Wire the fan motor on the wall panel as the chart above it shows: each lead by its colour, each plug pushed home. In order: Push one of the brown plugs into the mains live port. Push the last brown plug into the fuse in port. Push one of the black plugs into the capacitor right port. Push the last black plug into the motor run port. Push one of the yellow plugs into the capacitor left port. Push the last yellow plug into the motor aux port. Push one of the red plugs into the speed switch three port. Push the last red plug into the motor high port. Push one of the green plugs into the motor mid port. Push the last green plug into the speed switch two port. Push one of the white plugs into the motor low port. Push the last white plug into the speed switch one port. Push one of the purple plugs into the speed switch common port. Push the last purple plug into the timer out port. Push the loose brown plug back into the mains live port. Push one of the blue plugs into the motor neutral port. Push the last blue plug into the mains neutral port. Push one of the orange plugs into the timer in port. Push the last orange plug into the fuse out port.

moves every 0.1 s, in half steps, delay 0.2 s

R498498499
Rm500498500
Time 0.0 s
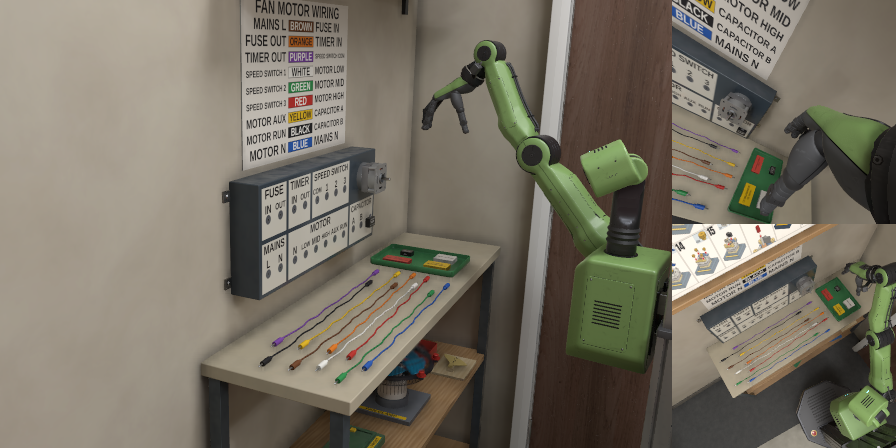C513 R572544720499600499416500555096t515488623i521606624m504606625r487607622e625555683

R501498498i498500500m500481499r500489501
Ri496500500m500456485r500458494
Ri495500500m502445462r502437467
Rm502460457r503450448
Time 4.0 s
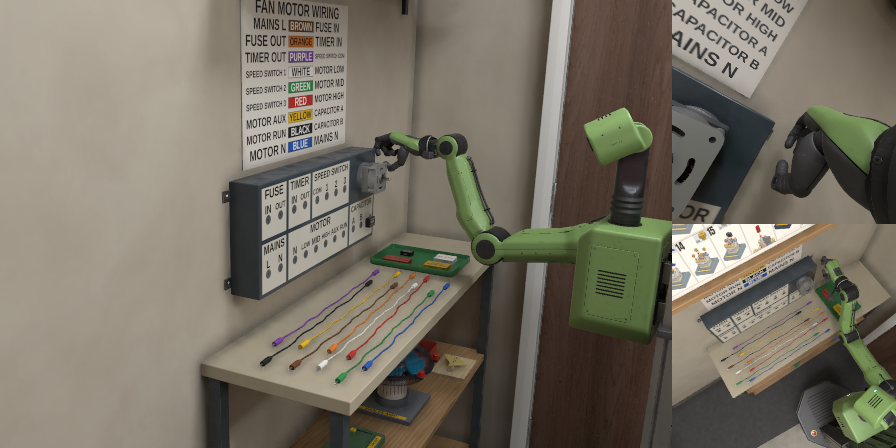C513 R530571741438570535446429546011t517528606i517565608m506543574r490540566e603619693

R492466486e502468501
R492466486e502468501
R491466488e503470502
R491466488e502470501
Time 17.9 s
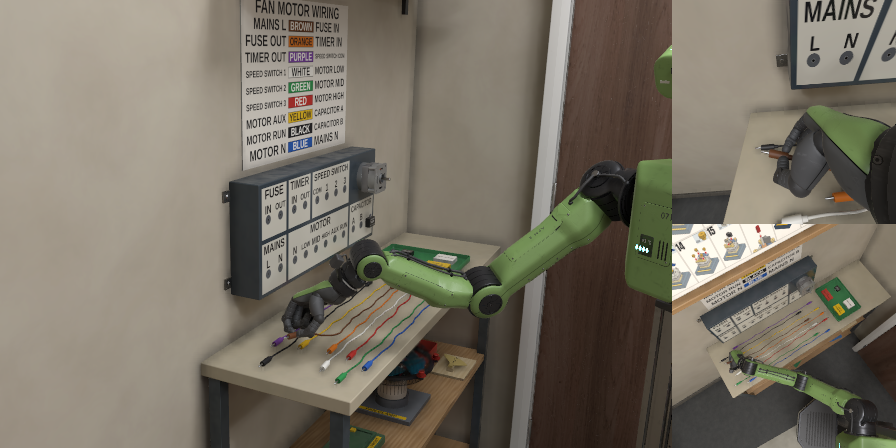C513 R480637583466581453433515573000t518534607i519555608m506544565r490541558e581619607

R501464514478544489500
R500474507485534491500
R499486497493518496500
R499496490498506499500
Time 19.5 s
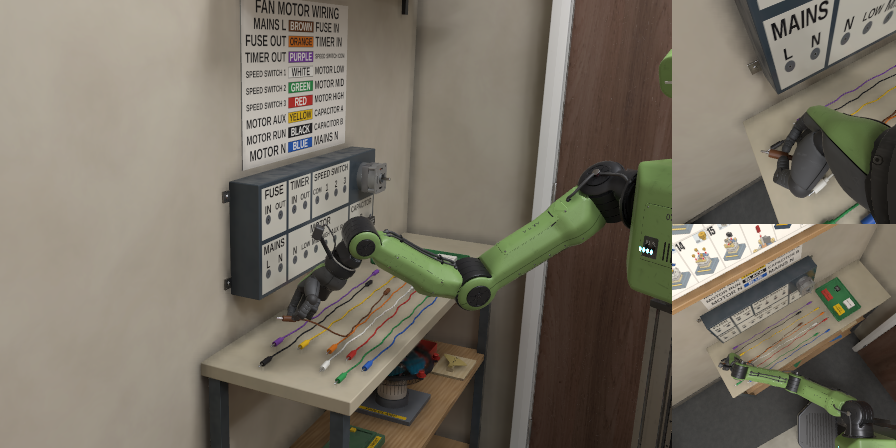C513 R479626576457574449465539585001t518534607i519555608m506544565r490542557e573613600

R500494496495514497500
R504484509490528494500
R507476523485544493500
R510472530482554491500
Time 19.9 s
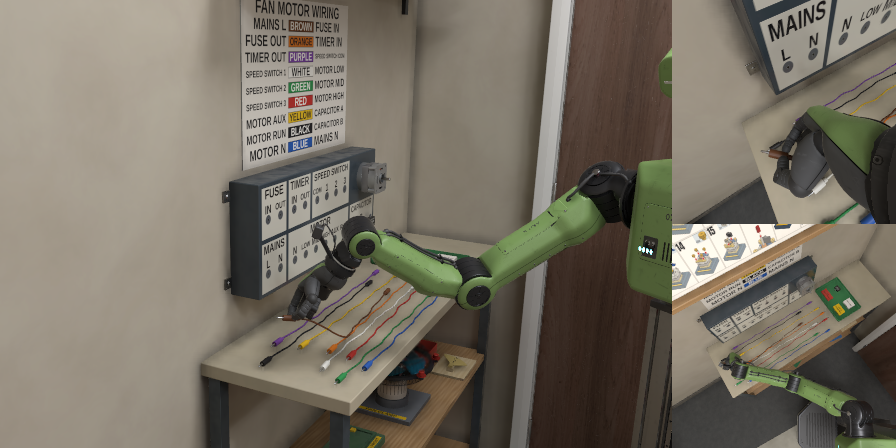C513 R479625578454573450472542586001t518534607i519555608m506544565r490542557e572612601

R513468533479560492500i501496497
R514466534481562493500t500505498i501495497m500500499
R513464536483560490500t500506497i501494496m500501499
R504464535487554487500t500507497m500501499r500501499
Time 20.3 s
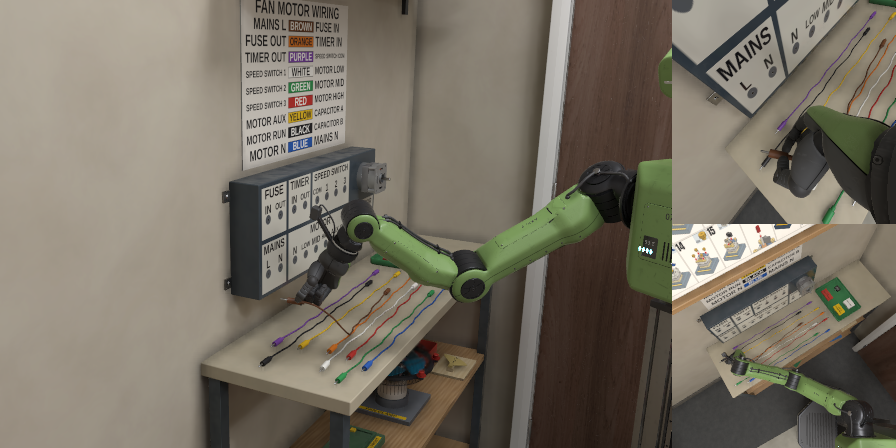C513 R481620586442570458504554584001t518534607i519555608m506544565r490542557e570609602

R482478529492532486500t500508496i501493495
R461492518497510489500t500507497i501494496m500500499
R453498512499500495500t500504498i501496498
R459500510497498501500t500505497i501495497
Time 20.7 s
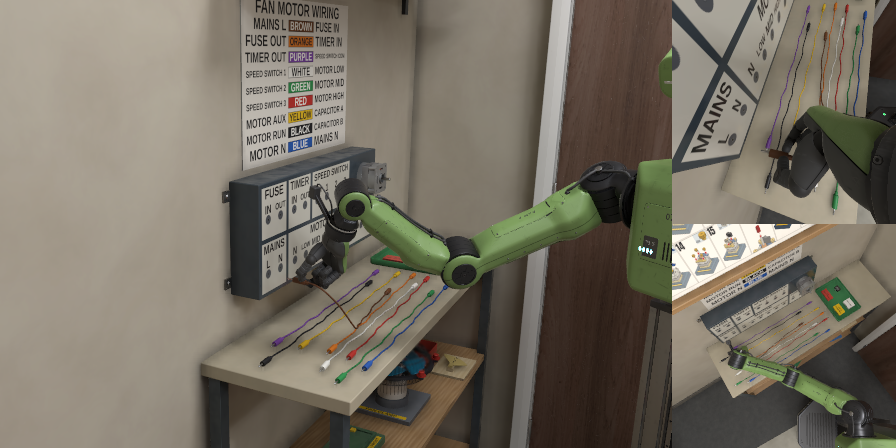C513 R482614596435571474537560571001t518534607i519555608m506545563r490543556e566601603

R474498505t500506497i501494497
Rt500505497i500495497
R497498493502500501500t500504498i500496497
Rt500503498m500500501
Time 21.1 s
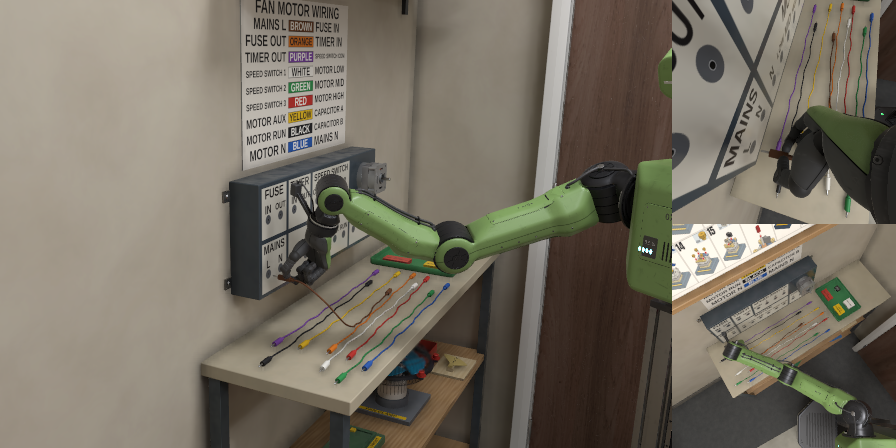C513 R474614600437572472538561570001t518534606i519555608m506545563r490543556e562593603

Ri501496498r500499501
hold
R494500494500502500500
R491498495
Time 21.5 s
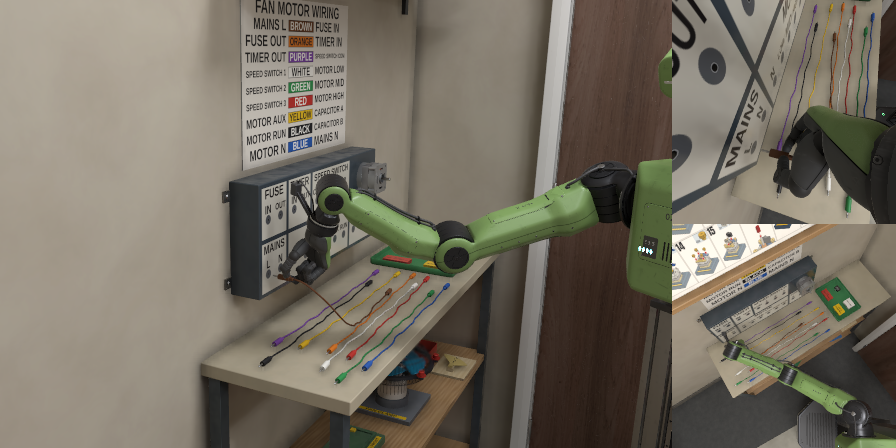C513 R474614600436572472538561570001t518534606i519556608m506545563r490543556e562593603

R488498497499502502500
R484498500
R484498500
R487498499
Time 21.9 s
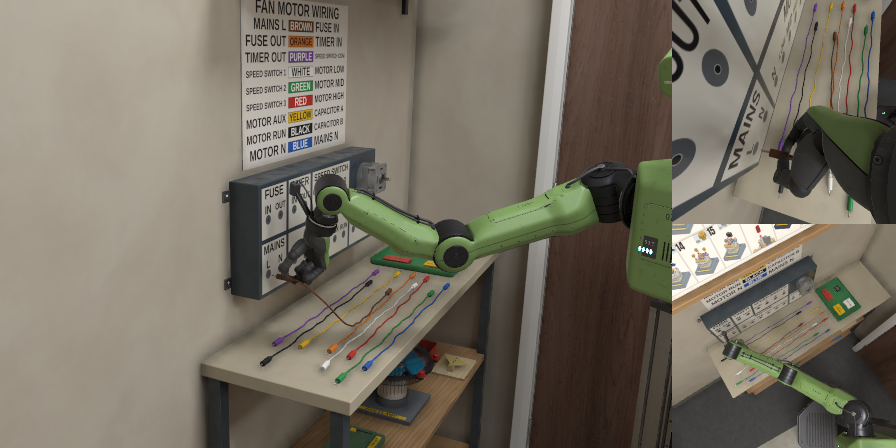C513 R473614600436571473539561569001t518534606i519556608m506545563r490542557e562593603

R487500499500500500500
R487498499499500502500
R489498498m500500501
Rt501504499i501495497
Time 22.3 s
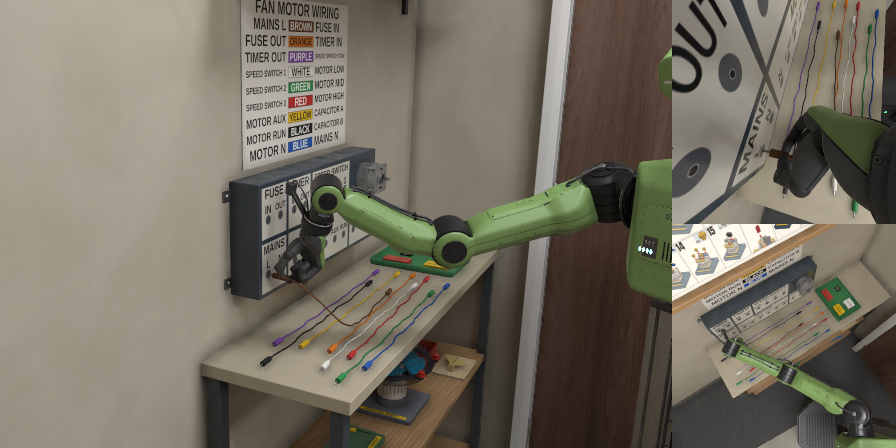C513 R471614601435571472538562569001t518534606i519556608m506545564r490542557e561590603

Rt501505498i501494496m500500499
Rt501506498i501493496r500501499
Rt501507497i501492495
hold
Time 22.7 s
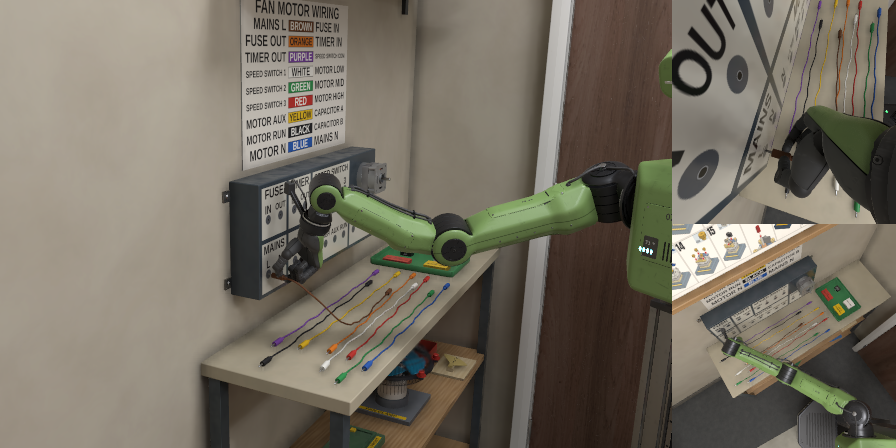C513 R470613601435571472538562568001t517535606i519556608m506545564r490542557e561589603

Rt502508496
Rt502512494i502488492m500500501
Rt503518490i504483488r500499501
Rt503519488i504482486
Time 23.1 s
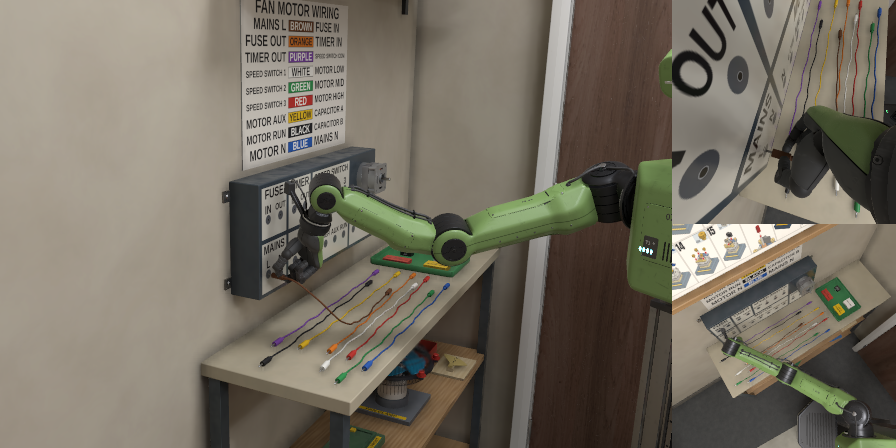C513 R470613601435570472538562568001t517535606i519556608m506545563r490543556e561589603

R494496494t504520488i503480486m500500499
R493498496r500501499
R486500501499500502500
R479500504t504520488i505481485
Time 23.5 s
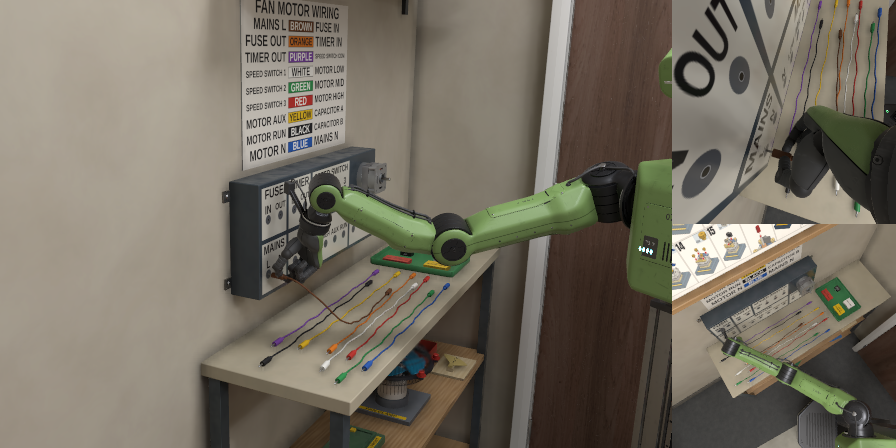C513 R470613601435570471538563568000t517535606i519555608m506545563r490542557e561589603

R478500505497500501500
R476498509
R476500509498500503500
R477500507498500503500
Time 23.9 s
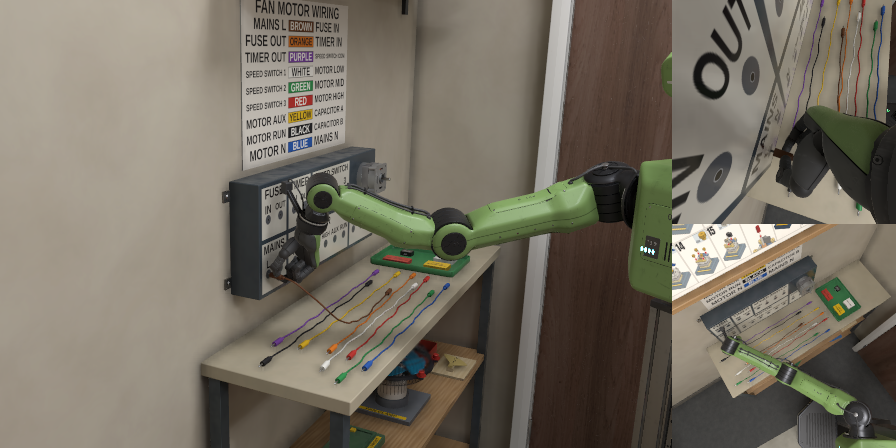C513 R468613602435570470538564567000t515536605i518556609m506545563r490544556e560585602

hold
R489500503
R493500500502500501500
R496500500
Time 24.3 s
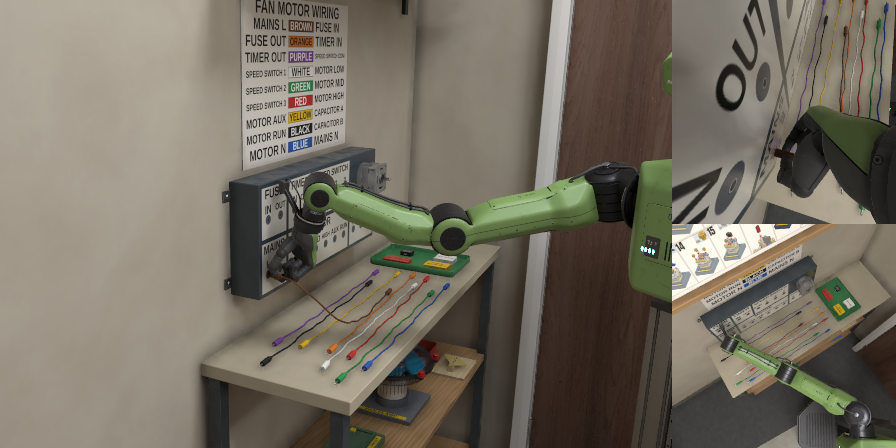C513 R467613603435569470537564567000t515536605i518556609m506545563r490544556e559584602

hold
hold
R498500496
R500500496501500498500t504515492i503485490
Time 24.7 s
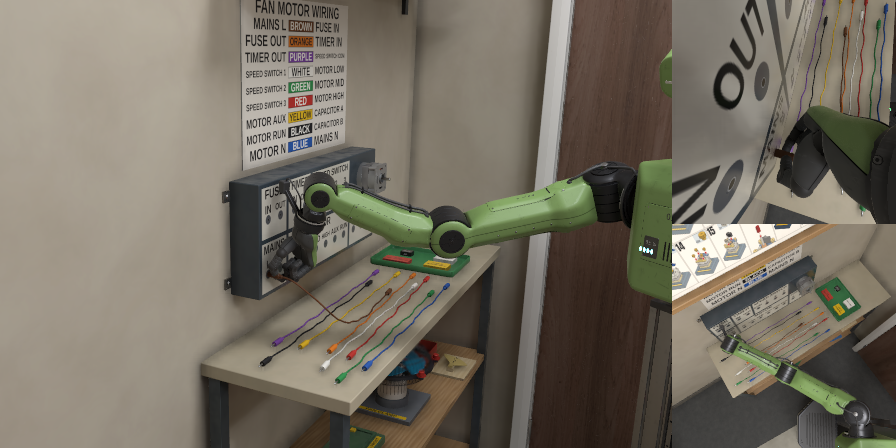C513 R467613603434569470537564567000t515536605i518556609m506545563r490544556e560585603

R500500496t501505497i501494497
R500500496t500499500i500501500
Rt499498500i499502500
R500500493t500496501i500503500
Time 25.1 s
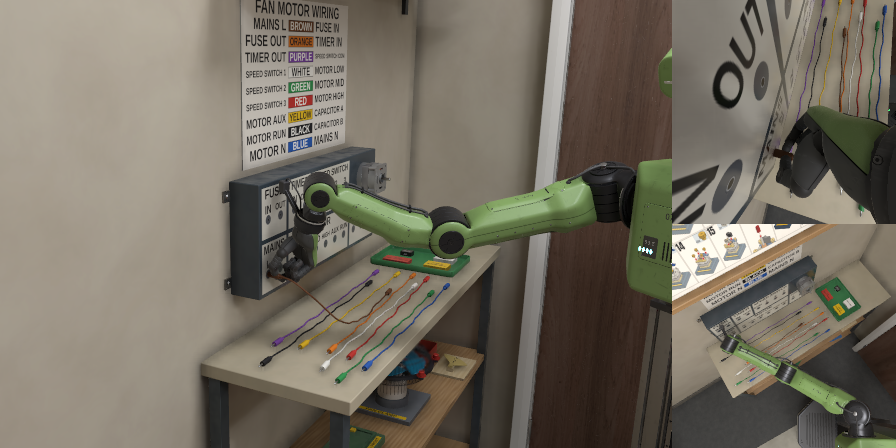C513 R467613603435570470538564567000t515535605i518556609m506545563r490544556e560586603

Rt499495501i499504500
Rt501495501i499507499m500499505r500498504
R499500495t502499500i500505499m500499506r500497506
R500498496t502498500i499504499m500500506r500498507
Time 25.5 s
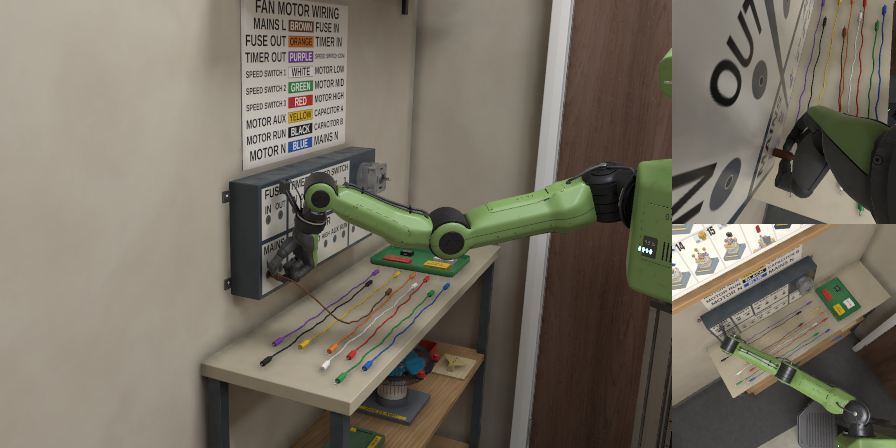C513 R467613602435570470538564567008t515530606i518561609m506545564r490543556e560586602

R515490498504502498500i500502500m500500506r500499506
R534482497505502496500t501499500m500500505
R542478492507502497500m500499504r500500503
R540480487505502499500m500500502
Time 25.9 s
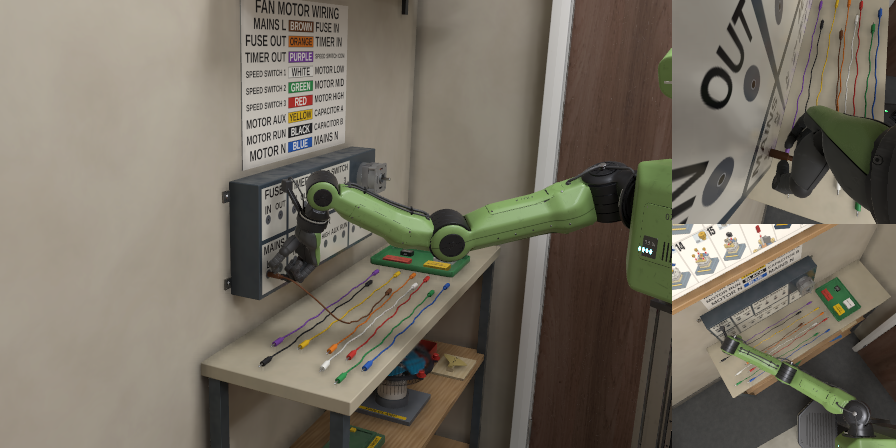C513 R471612603436571472539562568011t517528606i518565608m506544572r490540565e561589603

R536488482506502501500r500500501
R532494482506500506500
R523494488509494512500
R516490500514484515500
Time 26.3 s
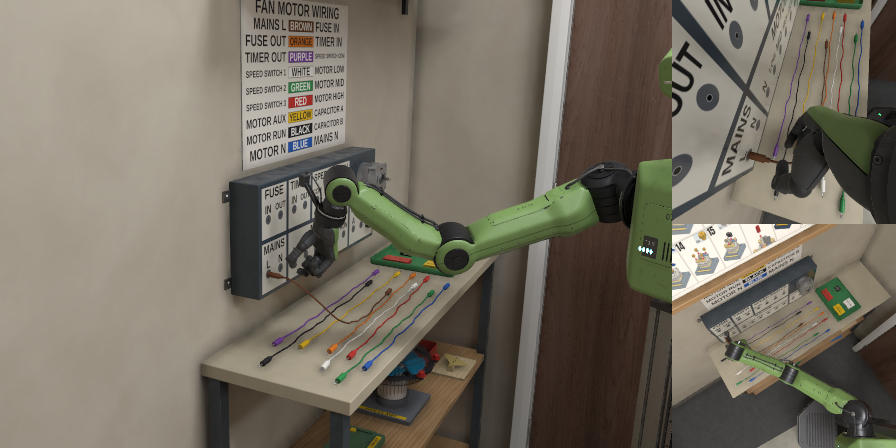C513 R479609601435572475539560570011t517529606i518566608m506544574r490541566e563595605

R520496528527470509500
R525504555541460501500
R530518567547456491500
R532530568549458480500
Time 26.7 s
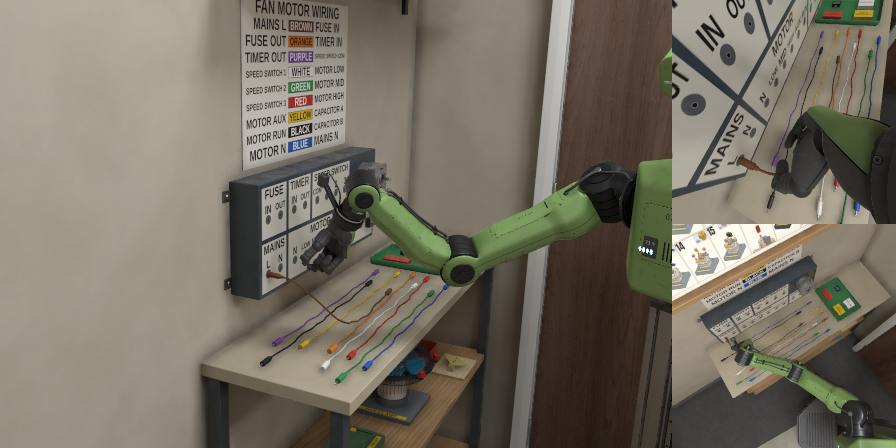C513 R485608607433570475522550583011t517529606i518566608m506544574r490540566e568604611

R534538567549460473500
R535538566549460469500
R536536564548460466500
R537534562545464464500
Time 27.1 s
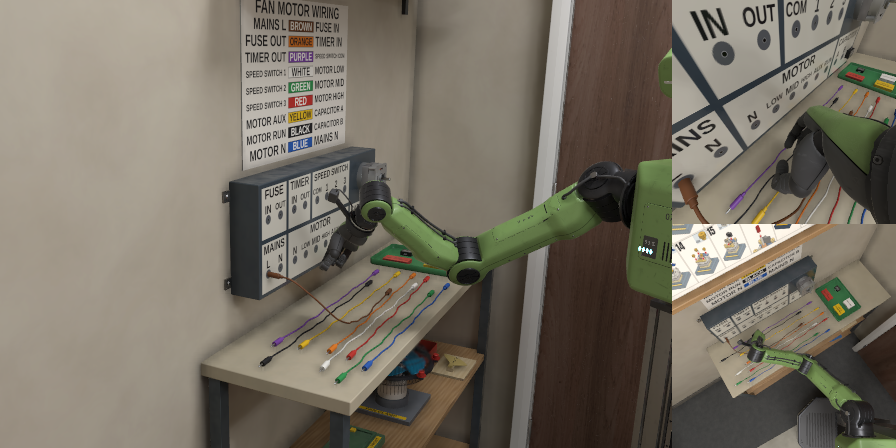C513 R493615624452586485498516599011t517529606i518566608m506544574r490540566e575609627

R533528550537470469500
R525520536529476475500
R513512517518486485500
hold
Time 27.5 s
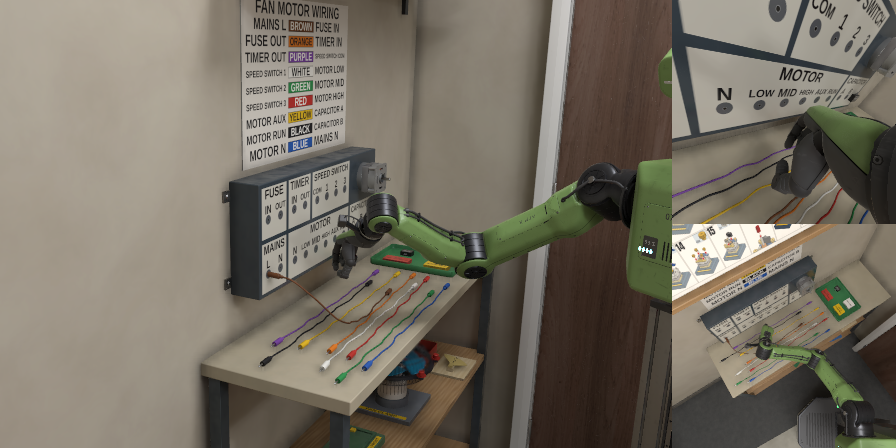C513 R503623639478597505471488595011t517529606i518566608m506544574r490540566e583609641

hold
R496500491
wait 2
B500500496
B500500484
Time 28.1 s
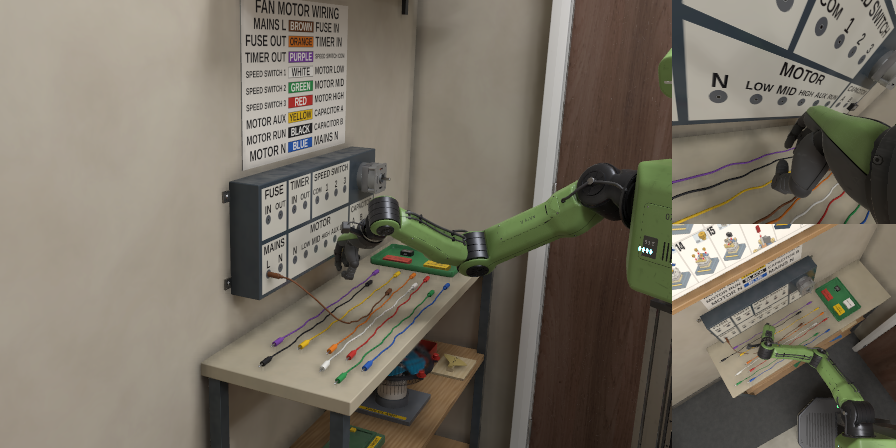C513 R504623640480598507469486594011t517529606i518566608m506544574r490540566e583609643

B500500473
B500500472
hold
hold
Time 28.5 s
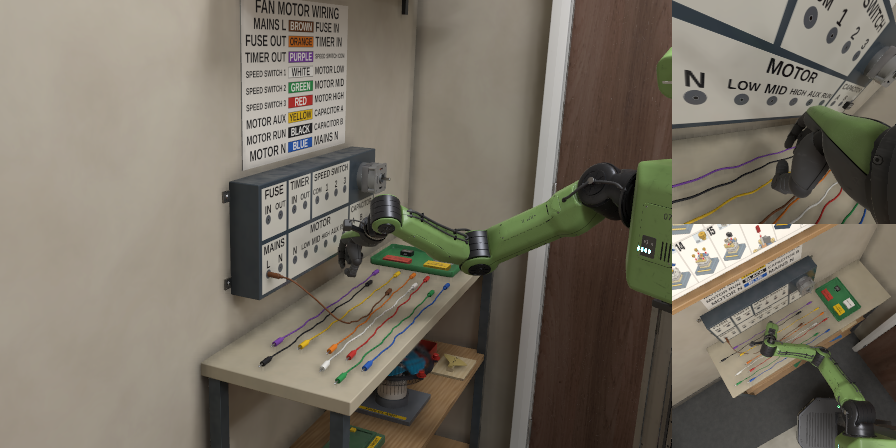C513 R507623647480598508472486595011t517529606i518566608m506544574r490540566e586609646

hold
hold
hold
hold
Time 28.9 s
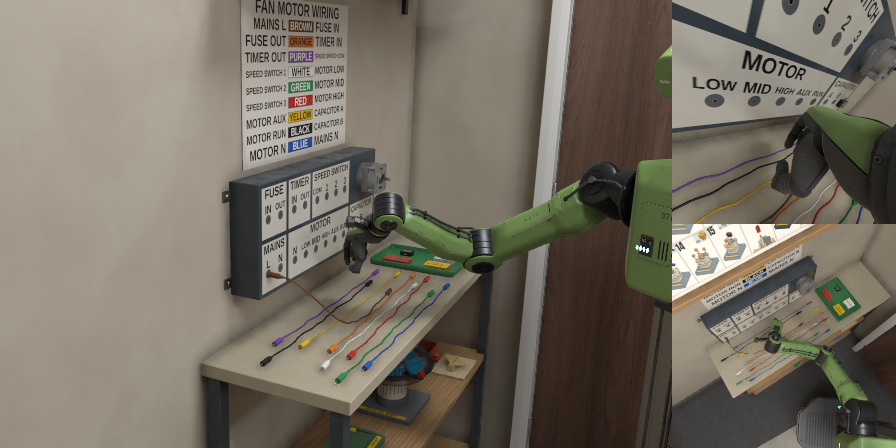C513 R509623652480598509475486596011t517529606i518566608m506544574r490540566e588609649

R505508503508492491500
R517514518519484481500
R528520535527476470500
R536524545534470462500
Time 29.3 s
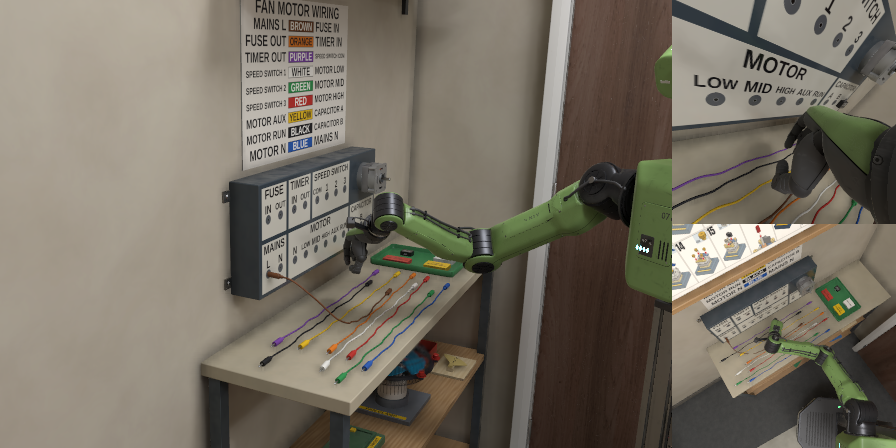C513 R510624652483598510472485595011t517529606i518566608m506544574r490540566e589609649

R538526549537466457500
R538526549538466455500
R538526549537466454500
R541526548537468454500
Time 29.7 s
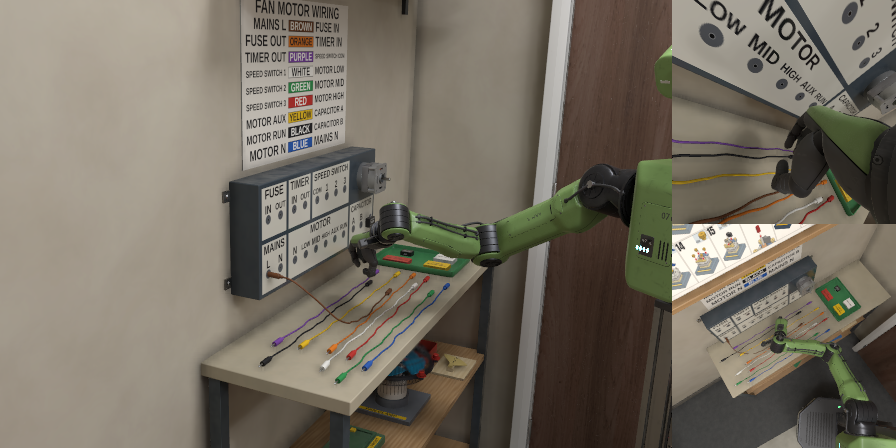C513 R518628664504595531448475582011t517529606i518566608m506544574r490540566e595607658

R539526547535468453500
R539526547535468453500
R538530546532468454500
R534536541529470456500
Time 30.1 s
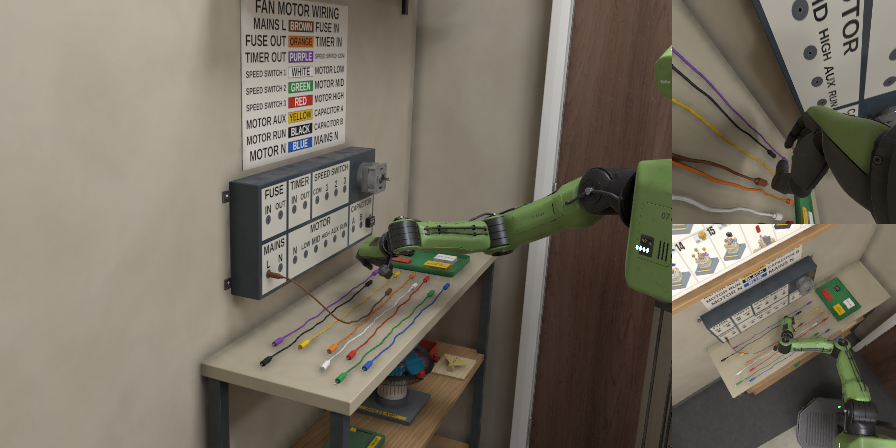C513 R528633676523578558422479559011t517529606i518566608m506544574r490540566e603603667

R521546527514480469500
R510550511502490485500
R503534499498496496500
R502514497498498499500
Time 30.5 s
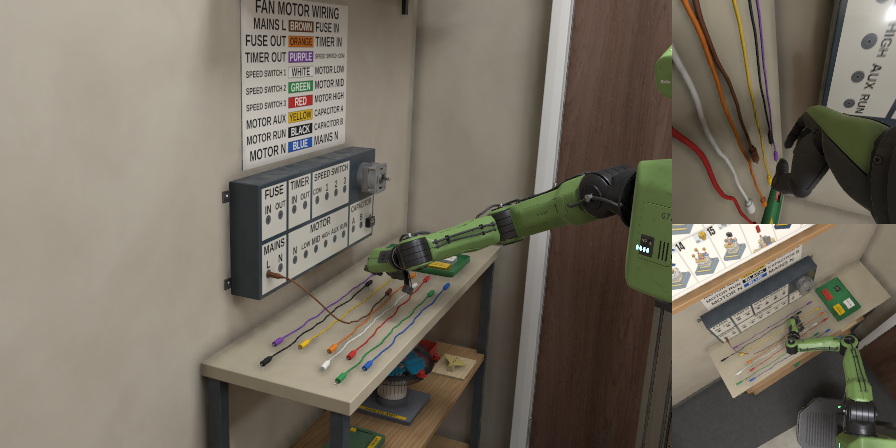C513 R536639686529557577408496538011t517529606i518566608m506544574r490540566e609599673

hold
hold
R498500496
hold
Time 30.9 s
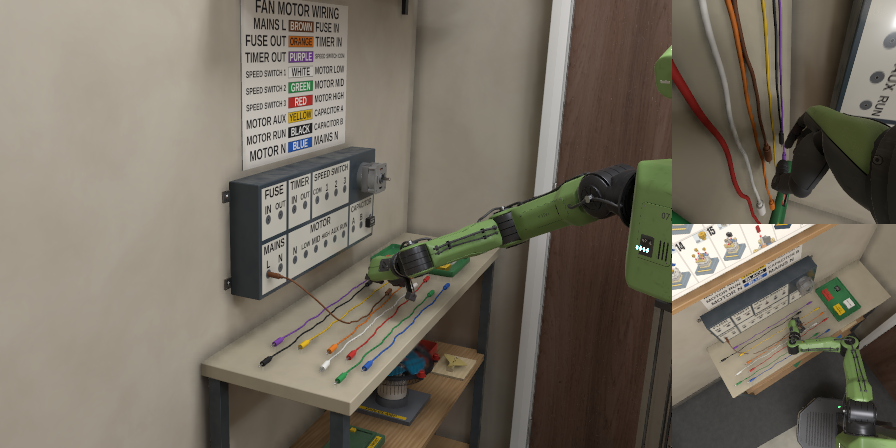C513 R536644687529557577407499536011t517529606i518566608m506544574r490540566e610600673

R501510498498502499500
R502524501497502498500
R501534503495502497500
R500536500494500499500
